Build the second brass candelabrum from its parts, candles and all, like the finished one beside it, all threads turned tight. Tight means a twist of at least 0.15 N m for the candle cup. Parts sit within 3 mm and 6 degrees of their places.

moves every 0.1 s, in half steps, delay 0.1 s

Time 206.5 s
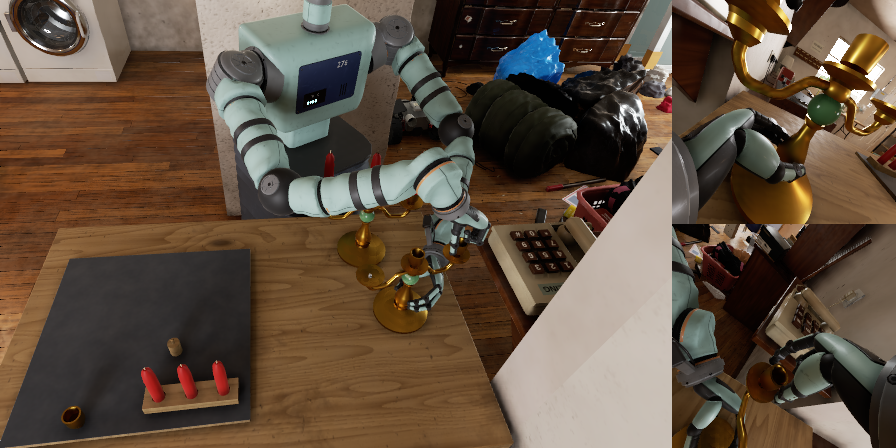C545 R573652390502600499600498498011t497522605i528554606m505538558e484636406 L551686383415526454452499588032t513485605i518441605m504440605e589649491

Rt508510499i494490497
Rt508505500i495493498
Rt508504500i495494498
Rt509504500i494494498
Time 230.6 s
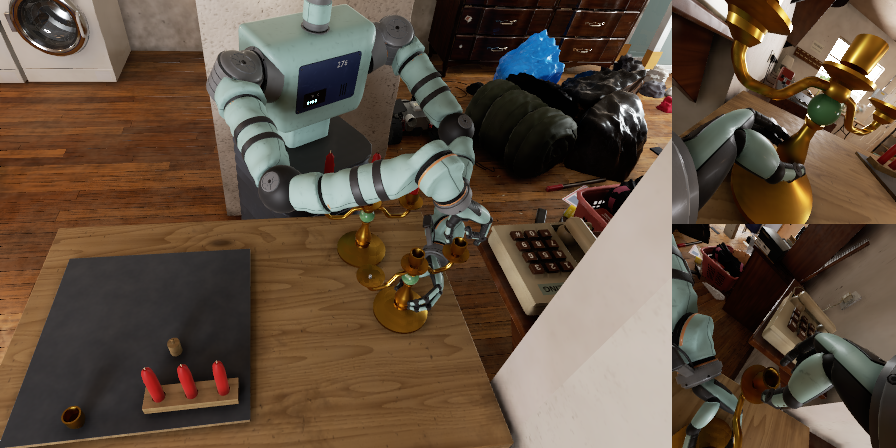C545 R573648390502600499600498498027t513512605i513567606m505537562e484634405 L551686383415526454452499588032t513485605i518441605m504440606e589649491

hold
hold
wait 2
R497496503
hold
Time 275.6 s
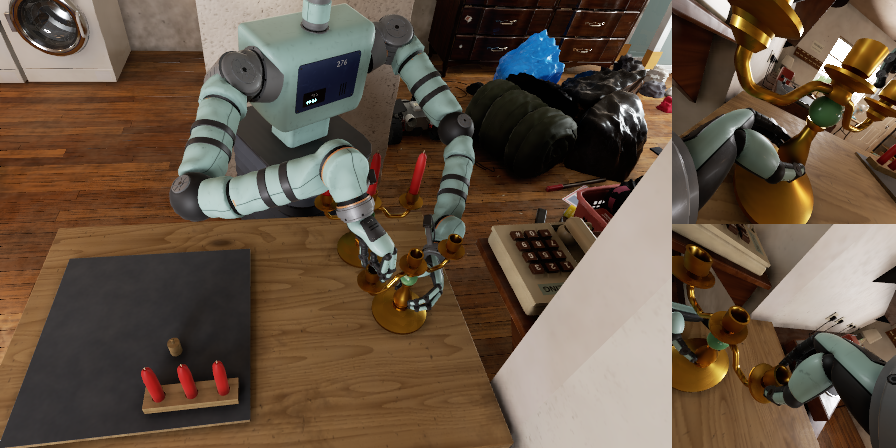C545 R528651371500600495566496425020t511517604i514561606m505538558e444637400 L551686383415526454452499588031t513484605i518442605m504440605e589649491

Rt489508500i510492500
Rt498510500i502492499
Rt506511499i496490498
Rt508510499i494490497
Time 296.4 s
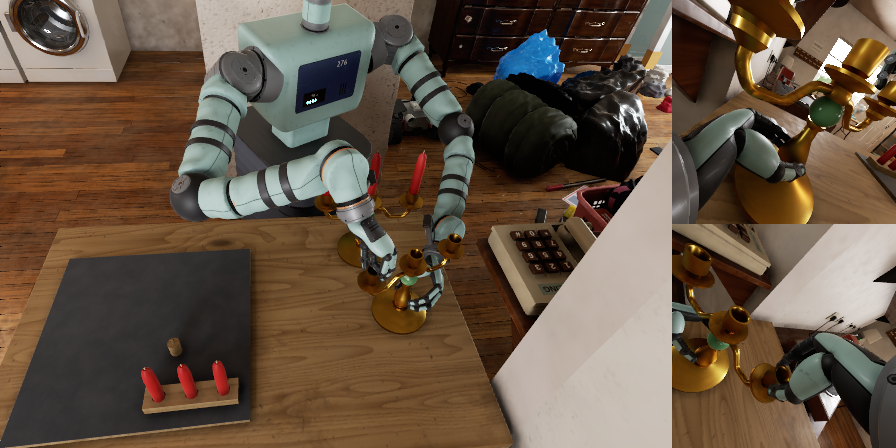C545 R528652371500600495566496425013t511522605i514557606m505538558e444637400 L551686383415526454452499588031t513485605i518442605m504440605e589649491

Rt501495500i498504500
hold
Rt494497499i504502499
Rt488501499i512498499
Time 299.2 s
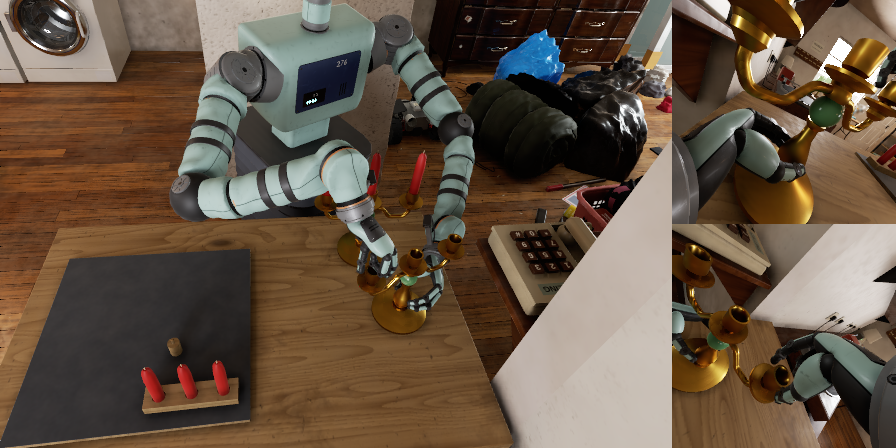C545 R528652371500600495566496425011t496523604i528555606m505538558e444637400 L551686383415526454452499588031t513485605i518442605m504440605e589649491

Rt508509500i494490498
Rt508506500i495494499
Rt508505499i495495498
Rt510504499i495495498
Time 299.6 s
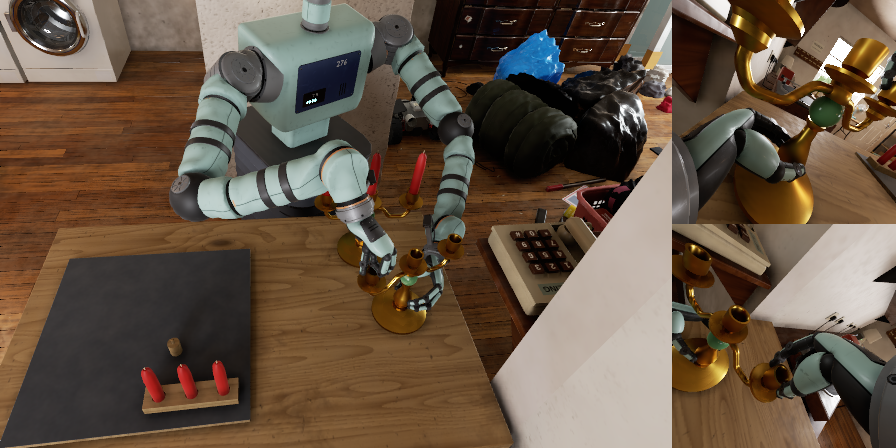C545 R528652371500600495566496425004t498527604i525551606m505538558e444637400 L551686383415526454452499588031t513485605i518442605m504440605e589649491

Rt511505499i494495498
Rt511505498i493495497
Rt512506498i493495497
Rt511508498i493493498
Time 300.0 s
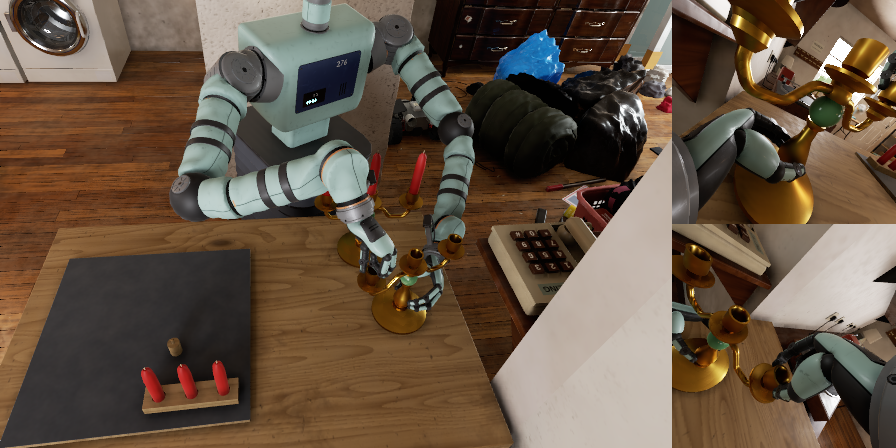C545 R528652371500600495566496425010t503523604i521554606m505538558e444637400 L551686383415526454452499588031t513485605i518442605m504440605e589649491

Rt510509498i495492498
hold
Rt503498500i498502500
Rt502496500i499505500
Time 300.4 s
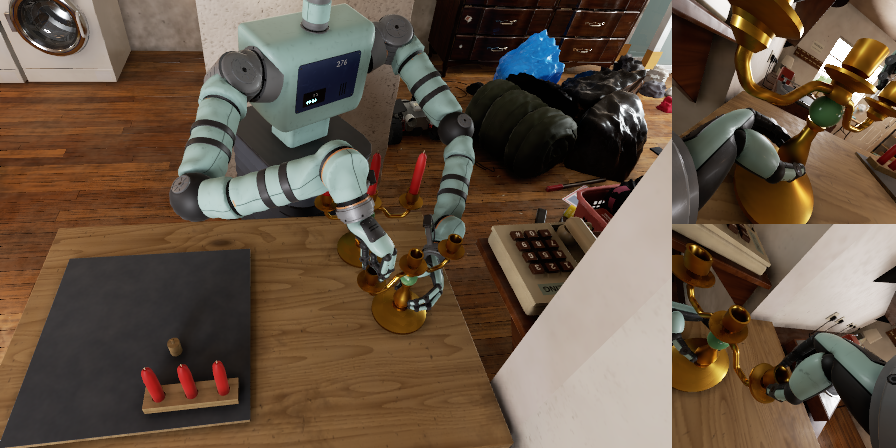C545 R528652371500600495566496425014t512521605i512557606m505538558e444637400 L551686383415526454452499588031t513485605i518442605m504440605e589649491

Rt500496500i501504500
Rt493498500i506502500
Rt486502500i512498500
Rt483506500i515494500
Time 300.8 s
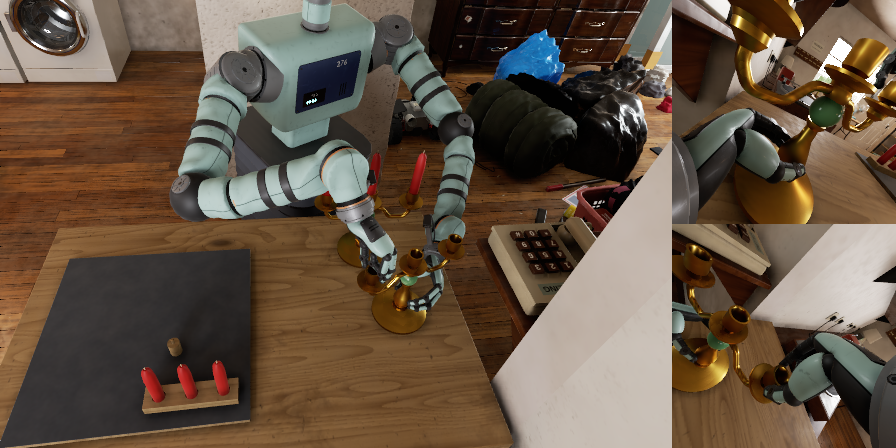C545 R528652371500600495566496425019t512517605i513561606m505538558e444637400 L551686383415526454452499588031t513485605i518442605m504440605e589649491

Rt488508499i511492499
Rt497509499i504491499
Rt504511499i497490498
Rt508510499i494490498 Lt498480495m500507498
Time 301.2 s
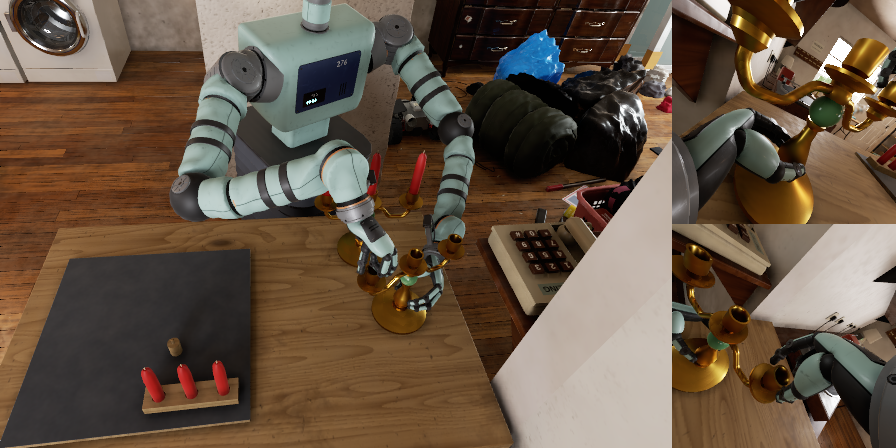C545 R528652371500600495566496425009t496524604i528554605m505538558e444637400 L551686383415526454452499588031t513485605i518442605m504440605e589649491

Rt508506500i495494499
Rt509505500
Ri495495498
Rt510505499i494495498
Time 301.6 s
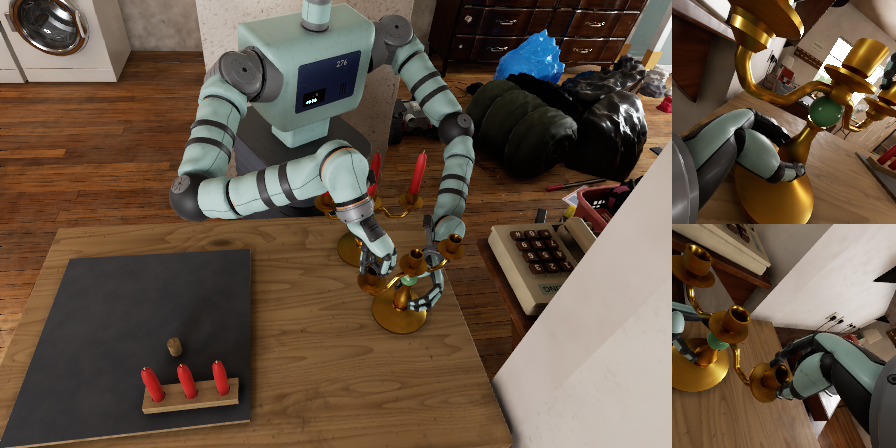C545 R528652371500600495566496425006t499526604i525551606m505538558e444637400 L551686383415526454452499588031t513484605i518442605m504440605e589649491

Rt510505499i493495498
Rt512506498i493495498
Rt511507498i493494498
Rt511508498
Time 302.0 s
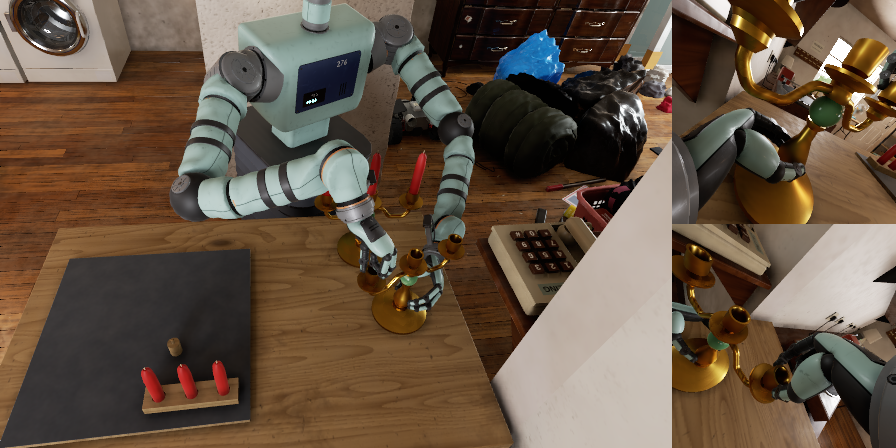C545 R528652371500600495566496425011t504522605i519555606m505538558e444637400 L551686383415526454452499588031t513484605i518442605m504440605e589649491

Ri497492498
Rt505499500i498501500
Rt503497500i498504500
Rt502496499i499505499
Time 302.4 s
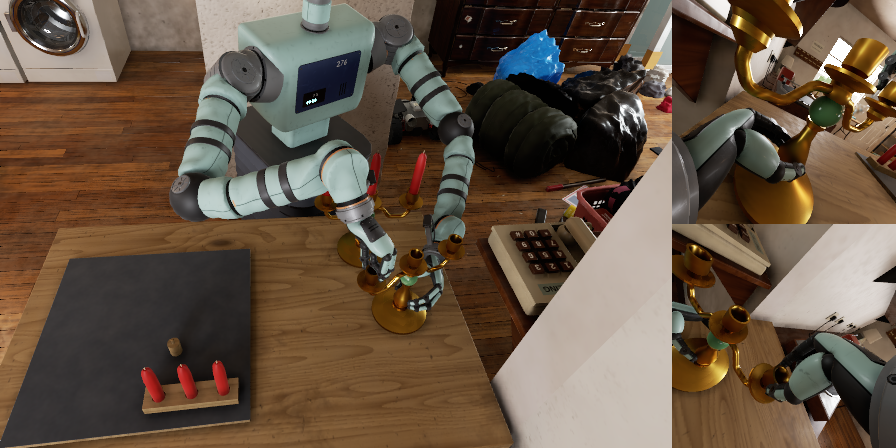C545 R528652371500600495566496425014t512521605i513557606m505538558e444637400 L551686383415526454452499588031t513484605i518442605m504440605e589649491

Rt496497499i503503499
Rt488500500i510500500
Rt484505500i515495500
Rt485508500i514493500
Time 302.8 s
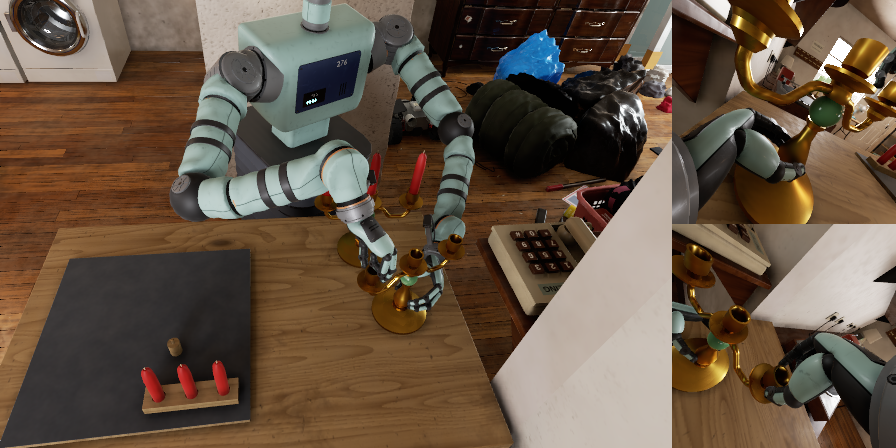C545 R528652371500600495566496425020t510517604i515561605m505538558e444637400 L551686383415526454452499588031t513484605i518442605m504440606e589649491

Rt493509500i507492500
Rt501510500i499491499
Rt507511499i494489498
Rt509507500i494492498
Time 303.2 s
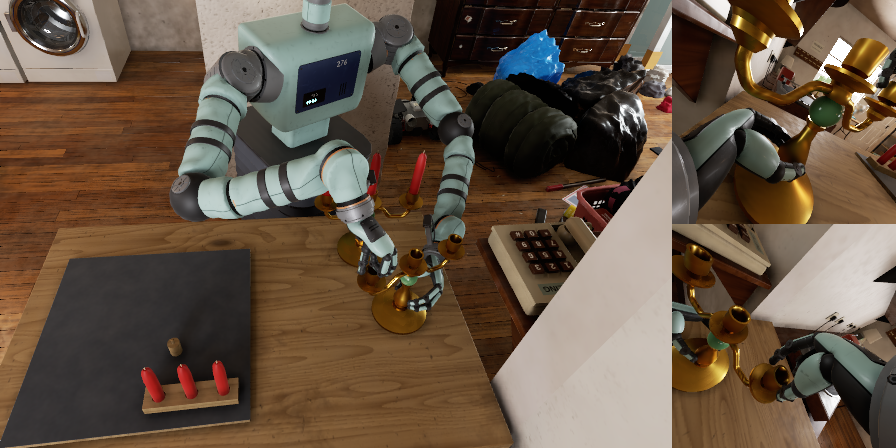C545 R528652371500600495566496425007t497525605i528553606m505538558e444637400 L551686383415526454452499588031t513484605i518442605m504440606e589649491

R501498503
Rt509505500i495495498
Rt510505499i495496498
Rt511505499i494496498
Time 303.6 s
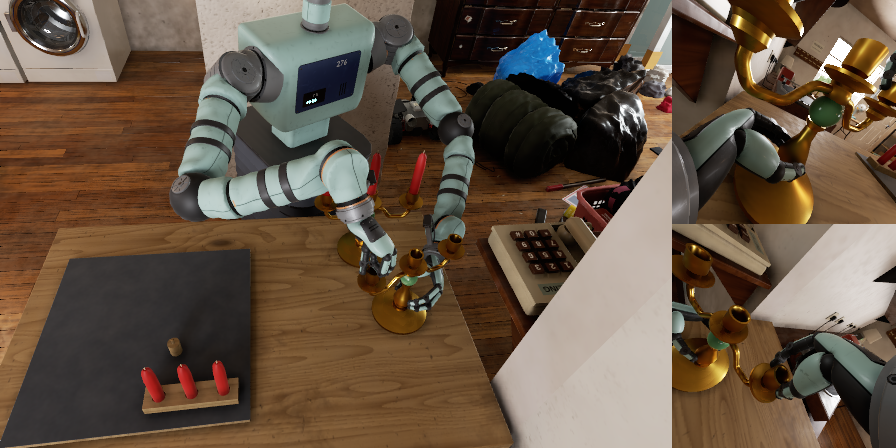C545 R528652371500600495566496425006t499526605i524551606m505538558e444637400 L551686383415526454452499588031t513484605i518442605m504440606e589649491

Rt511506498i493495498
Rt512507498i493494498
Rt511508498i493493498
Rt510509498
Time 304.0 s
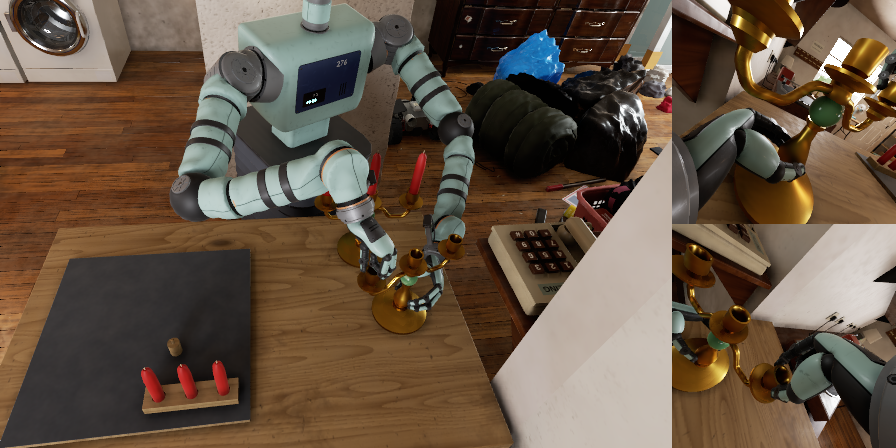C545 R528652371500600495566496425012t506522605i518556606m505538558e444637400 L551686383415526454452499588031t513484605i518442605m504440606e589649491

Rt505500500i497501500
Rt503498500i499503500
Rt502496500i499505500
Rt499497499i501503499
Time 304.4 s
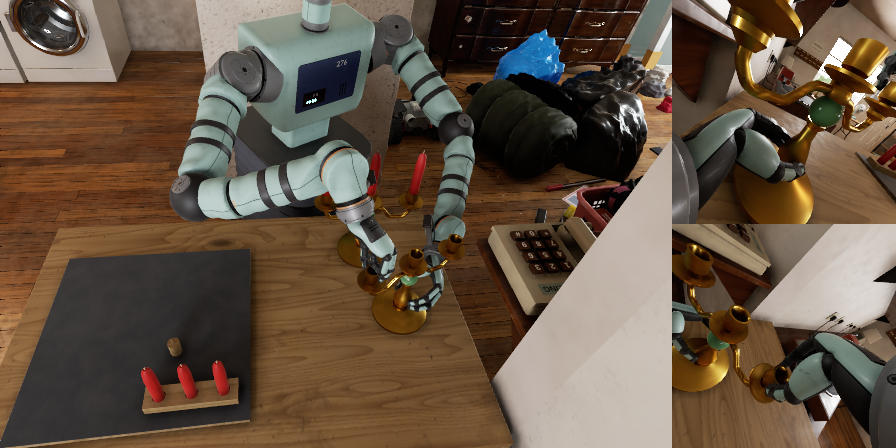C545 R528652371500600495566496425016t512520605i512558606m505538558e444637400 L551686383415526454452499588031t513484605i518442605m504440606e589649491

Rt492499499i508501499
Rt486503500i514497500
Rt484507500i515493500
Rt489508500i510492500
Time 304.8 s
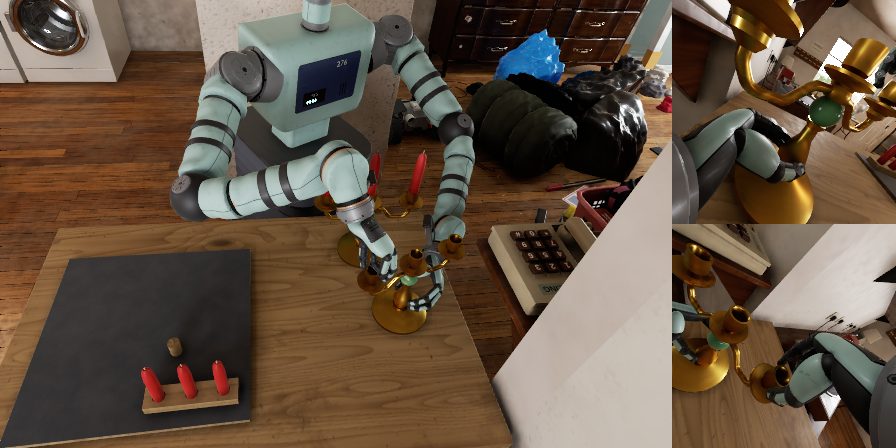C545 R528652371500600495566496425019t506518604i519560605m505538558e444637400 L551686383415526454452499588031t513484605i518442605m504440606e589649491

Rt498509499i502491499
Rt505510499i496490498
Rt508510499i494490498
Rt508506500i495494499
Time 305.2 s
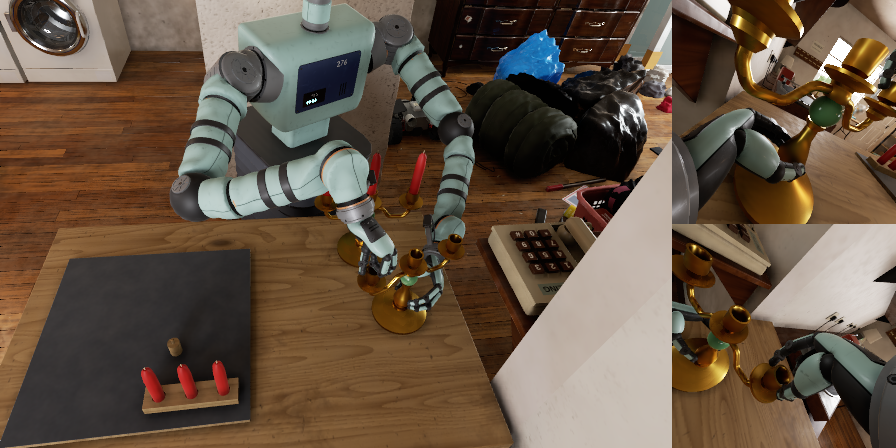C545 R528652371500600495566496425005t497526604i527550605m505538558e444637400 L551686383415526454452499588031t513484605i518442605m504440606e589649491

Rt508505500i495495499
Rt509505499i495496498
Rt510505499i494496498
Rt511505499i493496498
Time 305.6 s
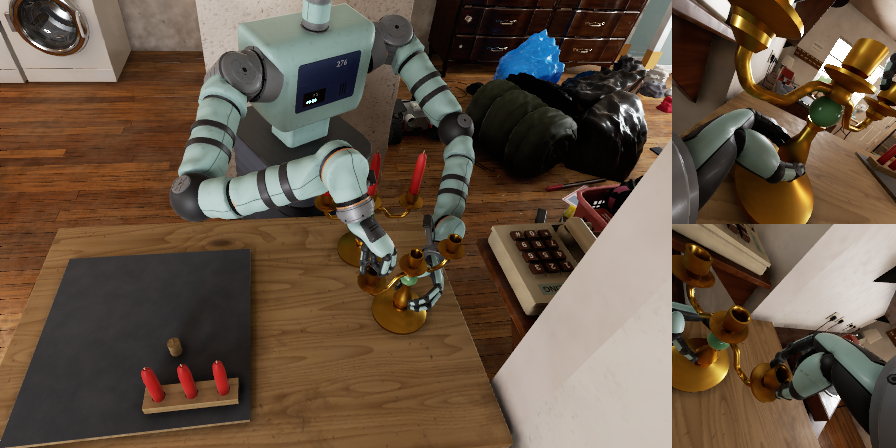C545 R528652371500600495566496425007t500525604i524551606m505538558e444637400 L551686383415526454452499588031t513484605i518442605m504440606e589649491

Rt511506498i492495498
Rt511507498i493494498
Rt510509498i495492498
hold
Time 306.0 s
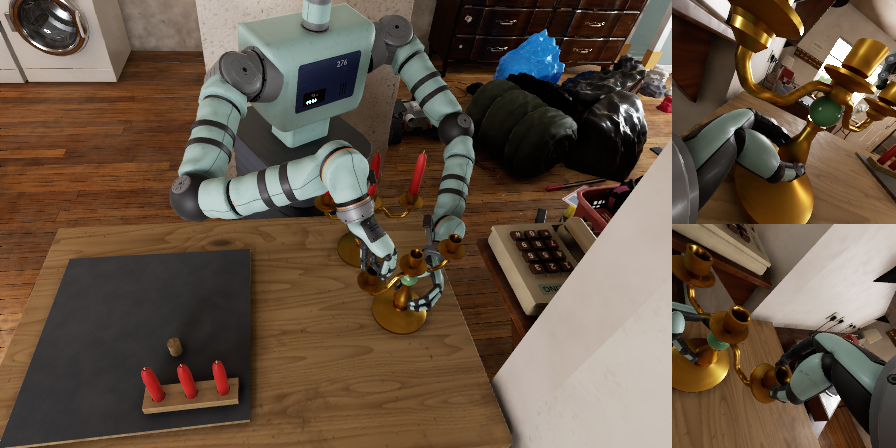C545 R528652371500600495566496425013t508521604i516556606m505538558e444637400 L551686383415526454452499588031t513484605i518442605m504440606e589649491

Rt504499500i498502500
Rt502496500i499505500
Rt500496499
Rt495497499i505503499
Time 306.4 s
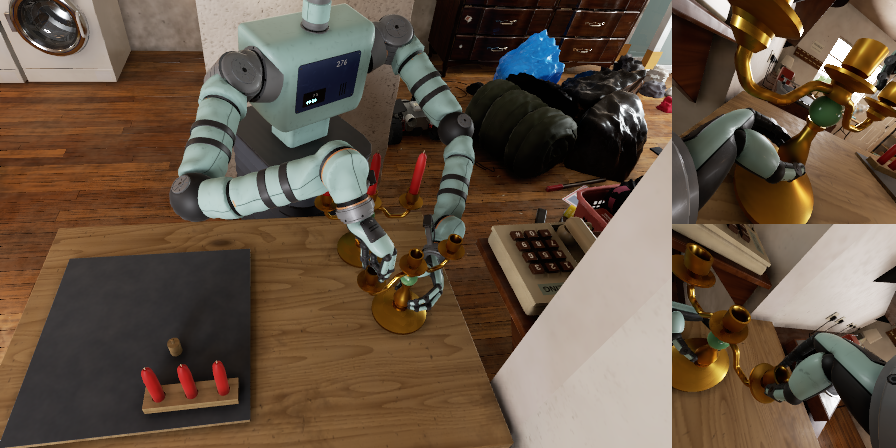C545 R528652371500600495566496425016t513520605i512559606m505538558e444637400 L551686383415526454452499588031t513484605i518442605m504440606e589649491

Rt487501500i511498500
Rt483506500i515494500
Rt486509500i512492500
Rt495509500i506492499
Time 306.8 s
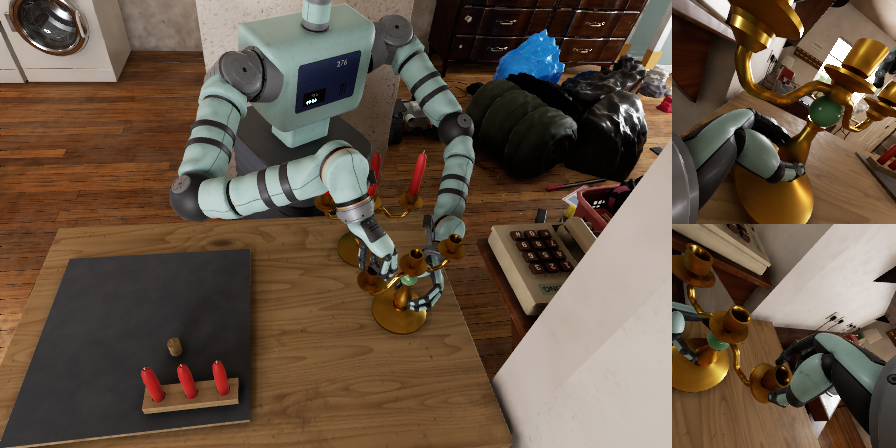C545 R528652371500600495566496425018t503518605i522560606m505538558e444637400 L551686383415526454452499588031t513484605i518442605m504440606e589649491

Rt503510500i498491499
Rt508510499i494490498
Rt509507500
Ri496495498
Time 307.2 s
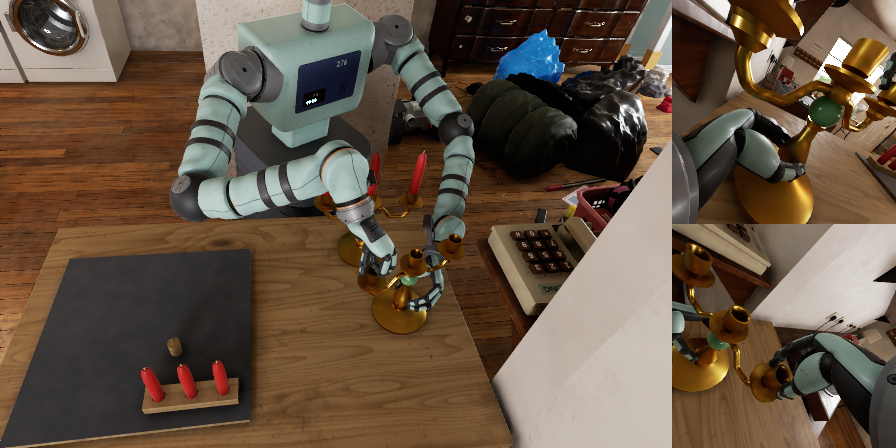C545 R528652371500600495566496425005t498527605i526550605m505538558e444637400 L551686383415526454452499588031t513484605i518442605m504440606e589649491

Rt509505499i495495498
Rt509505499i494496498
Rt511505498i493496498
Rt511506498i493495498
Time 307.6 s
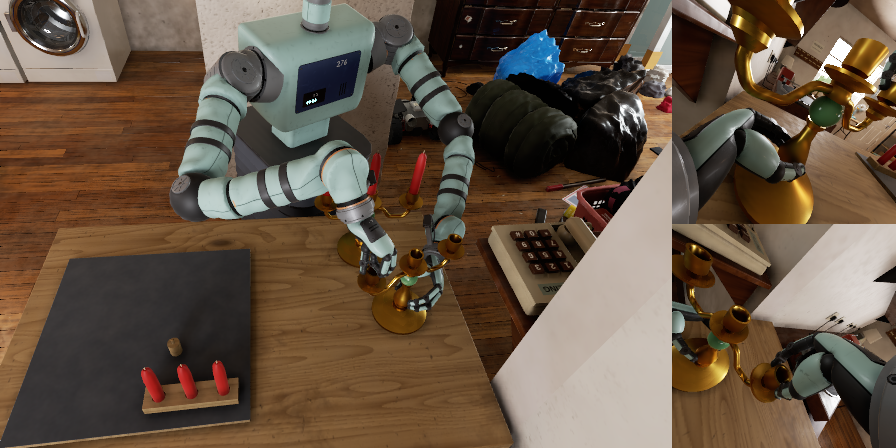C545 R528652371500600495566496425008t501525604i523553606m505538558e444637400 L551686383415526454452499588031t513484605i518442605m504440606e589649491

Rt511507498i493494498
Rt510508498i494493498
Rt509509498
Rt505500500i498501500
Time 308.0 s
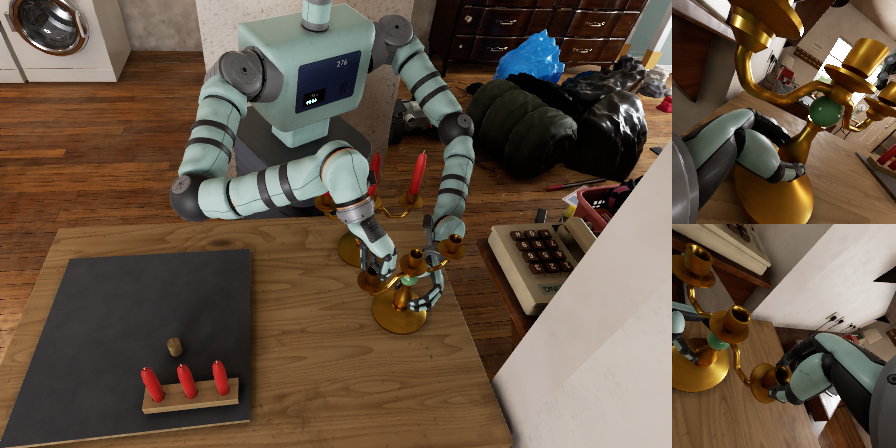C545 R528652371500600495566496425014t509521605i515557606m505538558e444637400 L551686383415526454452499588031t513484605i518442605m504440606e589649491

Rt503497500i499504500
Rt501496500i499505500
Rt497497499i502503499
Rt490500500i508500500
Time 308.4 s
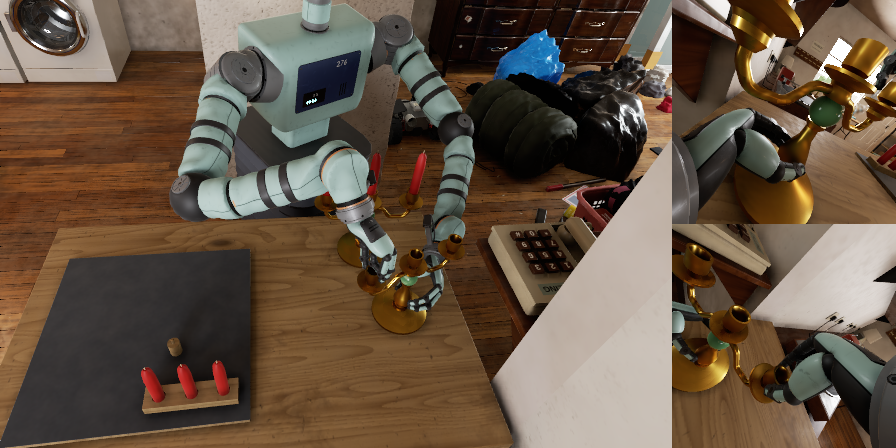C545 R528652371500600495566496425018t513519605i512560606m505538558e444637400 L551686383415526454452499588031t513484605i518441605m504440606e589649491

Rt484504500i514496500
Rt485507500i515493500
Rt491509500i509492500
Rt500510499i501491499
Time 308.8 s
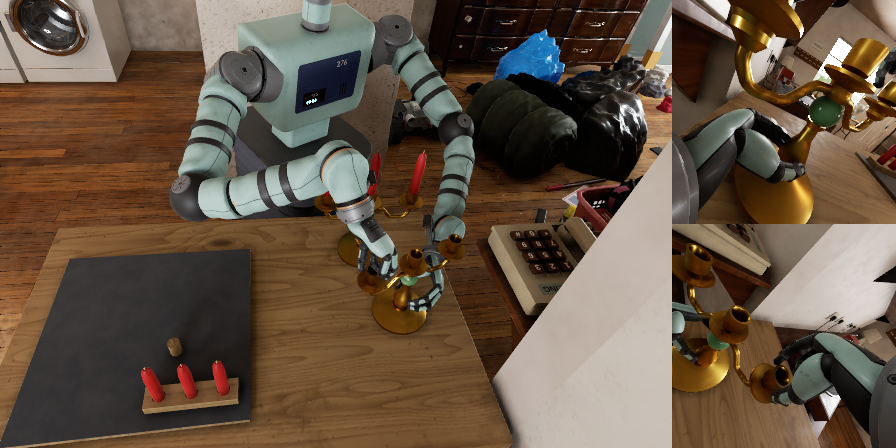C545 R528652371500600495566496425016t499520605i525558606m505538558e444637400 L551686383415526454452499588031t513484605i518442605m504440606e589649491

Rt506511499i495490498
Rt508510499i494490497
Rt508505500i495494498
Rt508504500i495495499
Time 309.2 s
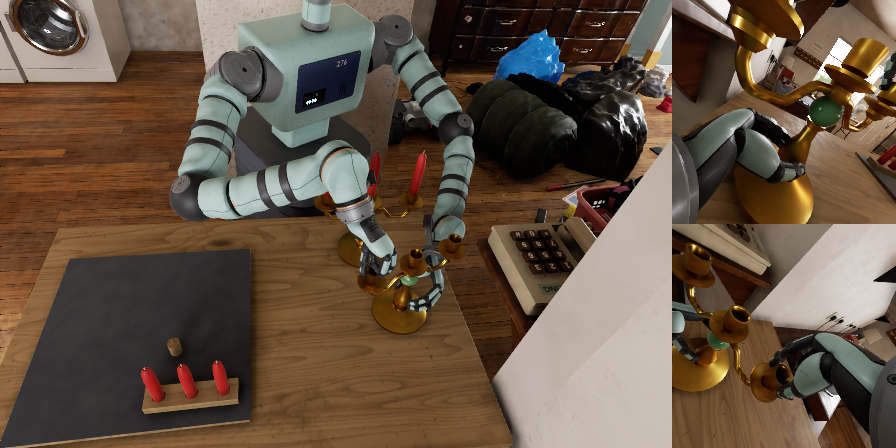C545 R528652371500600495566496425004t498527604i526550605m505538558e444637400 L551686383415526454452499588031t513484605i518442605m504440606e589649491

Rt509504499i494496498 Lt499481495m499508498
Rt511505499i494496498
Rt511505498i493495497
Rt511506498i493494498
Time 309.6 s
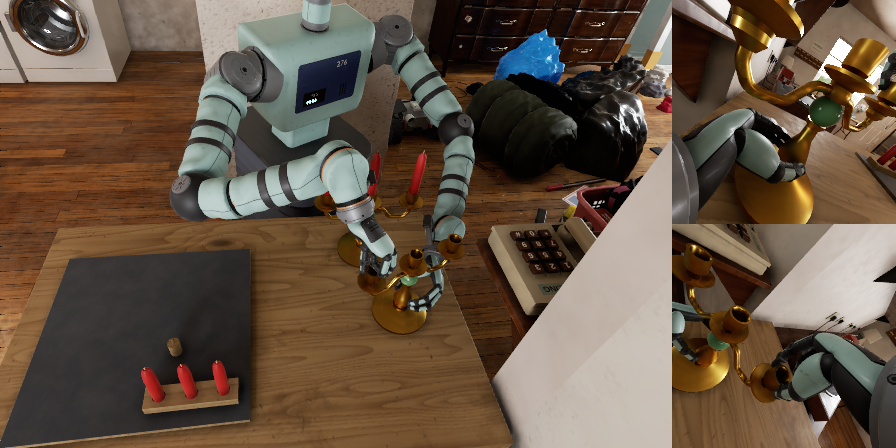C545 R528652371500600495566496425009t501524604i522553606m505538558e444637400 L551686383415526454452499588031t513484605i518442605m503440606e589649491

Rt511508498i494493498
Rt509509498i495492498
Rt508510498
Rt504498500i498502500
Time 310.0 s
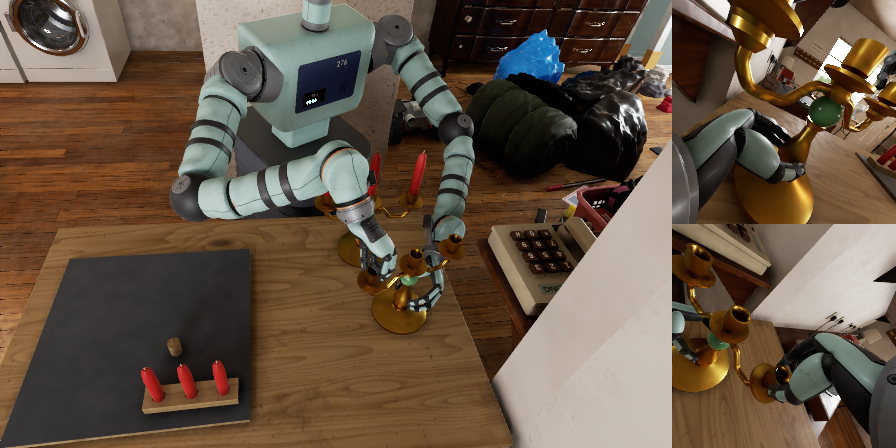C545 R528652371500600495566496425014t510521605i514557606m505538558e444637400 L551686383415526454452499588031t513484604i518442605m503440606e589649491

Rt502496500i499505500
Rt499496500i500504500
Rt493498500i506502500
Rt486502500i513498500
